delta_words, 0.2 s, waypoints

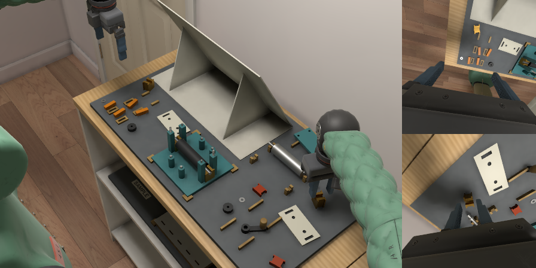R 281 963 717, 0 100 0, -97 0 -23, 34. L -252 813 1099, 0 100 0, 62 0 -79, 110. Camera 1033, -1 73 68, 100 1 0

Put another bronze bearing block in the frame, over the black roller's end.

R down 2 tipaway 0 L right 0
